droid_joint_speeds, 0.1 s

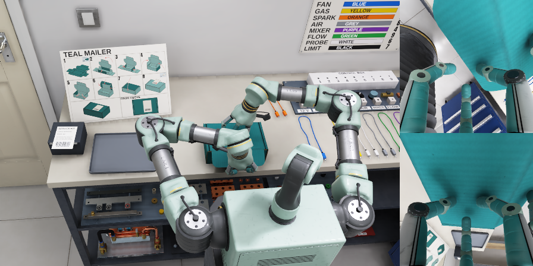R joints 104 19 -98 92 -101 83 80, 527 11 916, 10 26 -96, -85 52 6, 39, tips 0 -28 146, 23 14 146, -24 14 147. L joints 92 21 -85 133 -139 106 76, 385 1 881, 29 -21 -93, 95 -1 30, 39, tips 0 27 145, 24 -14 146, -24 -14 147. Torso joints 248. Base. Camera -453 302 1977, 68 -11 -73, -12 -99 4

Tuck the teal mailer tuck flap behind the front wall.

[0.00, 0.00, 0.00, -0.01, 0.00, 0.00, -0.01, 0.69, 0.000, 0.000, 0.000, 0.000, 0.000, 0.000, 0.000, 0.000, 0.000, -0.04, -0.04, -0.30, 0.04, -0.56, -0.03, 0.12, 0.71, 0.000, 0.002, 0.010, 0.000, 0.000, 0.000, 0.000, 0.000, 0.000, 0.000, 0.000, 0.000, 0.00]
